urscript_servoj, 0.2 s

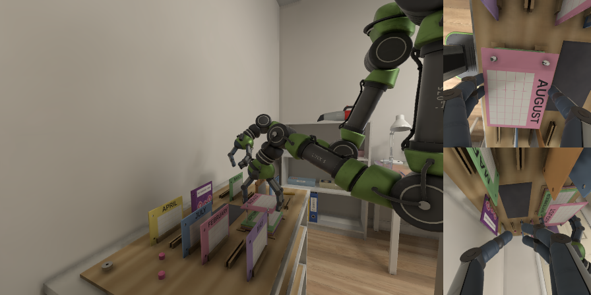R joints -2 14 103 32 -71 -160, 599 -57 185, -1 67 -74, -100 -1 1, 14, tips 0 -16 145, 12 15 147, -12 15 146. L joints -24 -6 120 -15 -77 -158, 447 89 89, -1 0 -100, 100 -2 -1, 99, tips 0 59 146, 12 -58 147, -12 -57 147. Torso joints 644. Base. Camera 242 731 357, 48 -87 -11, -88 -48 -3
servoj([-0.0314, 0.2383, 1.8045, 0.5502, -1.2421, -2.7932]) # right
rq_move(226) # right
set_thumb([0.000, -0.016, 0.145]) # right
set_index([0.012, 0.015, 0.147]) # right
set_middle([-0.012, 0.015, 0.146]) # right
servoj([-0.4177, -0.1122, 2.1007, -0.2600, -1.3450, -2.7659]) # left
rq_move(55) # left
set_thumb([0.000, 0.059, 0.146]) # left
set_index([0.012, -0.058, 0.147]) # left
set_middle([-0.012, -0.057, 0.147]) # left
set_torso([0.644])
set_base([0.000, 0.000, 0.0000])

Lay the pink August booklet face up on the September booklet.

servoj([-0.4169, -0.1410, 2.0216, -0.2675, -1.2396, -2.7373]) # left
rq_move(85) # left
set_thumb([0.000, 0.040, 0.147]) # left
set_index([0.012, -0.042, 0.148]) # left
set_middle([-0.012, -0.041, 0.148]) # left
set_base([0.000, 0.000, 0.0001])
